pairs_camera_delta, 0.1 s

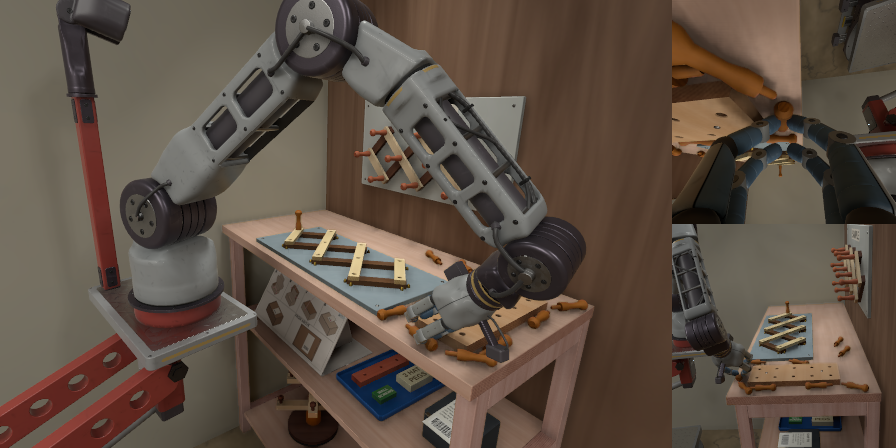R 149 168 638, -35 52 78, -87 11 -47, 6, tips 19 -11 147, 18 11 147, -18 11 147, -18 -11 147. Base. Camera 371, 2 -96 -28

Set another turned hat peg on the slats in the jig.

position x=+0 y=+0 z=+0 rotation rx=+0.0 ry=+0.0 rz=+0.0 grip=+1 thumb thumb_x=+0 thumb_y=+0 thumb_z=+0 index index_x=+0 index_y=+0 index_z=+0 middle middle_x=+0 middle_y=+0 middle_z=+0 ring ring_x=+0 ring_y=+0 ring_z=+0
